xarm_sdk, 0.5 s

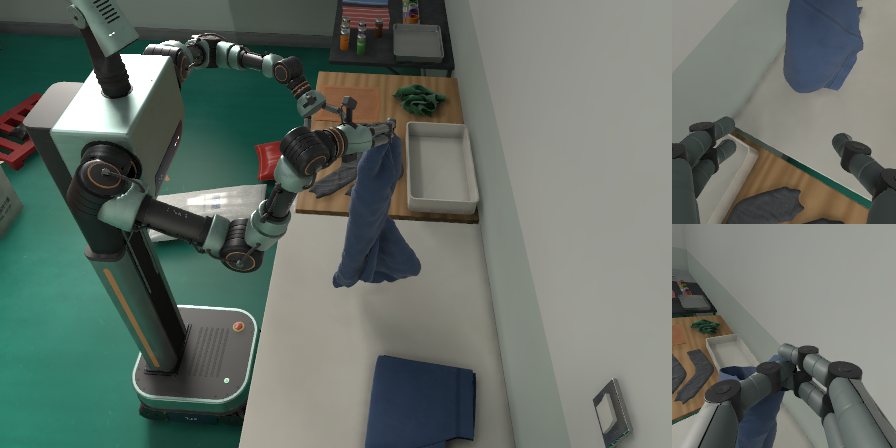R 659 -72 670, 67 70 -25, 74 -59 32, 0, tips 0 1 143, 12 3 147, -12 -3 144. L 520 281 361, 61 -51 -61, -80 -43 -43, 89, tips 0 54 145, 12 -52 147, -12 -53 147. Base. Camera 602 -953 1336, -4 67 -74, 100 7 1
right.set_servo_cartesian([658.7, -72.0, 670.2, 128.3, -65.9, 100.7])
right.set_gripper_position(0)
right.move_thumb(0.0, 0.7, 143.3)
right.move_index(11.5, 3.0, 146.7)
right.move_middle(-11.5, -2.8, 144.1)
left.set_servo_cartesian([519.5, 281.4, 361.0, -144.7, -41.7, -87.1])
left.set_gripper_position(600)
left.move_thumb(0.0, 53.6, 145.5)
left.move_index(11.5, -52.5, 146.9)
left.move_middle(-11.5, -52.5, 146.8)
base.move(0.0, 0.0, 0.0)

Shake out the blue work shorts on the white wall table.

right.set_servo_cartesian([658.2, -71.9, 670.8, 128.2, -66.1, 100.7])
right.move_thumb(0.0, 25.6, 124.9)
right.move_index(11.5, -21.7, 131.8)
right.move_middle(-11.5, -21.0, 132.6)
left.set_servo_cartesian([519.2, 281.5, 361.1, -144.7, -41.7, -87.1])
left.move_thumb(0.0, 53.1, 145.5)
left.move_index(11.5, -52.8, 146.8)
left.move_middle(-11.5, -52.9, 146.7)
base.move(0.0, -0.1, 0.0)
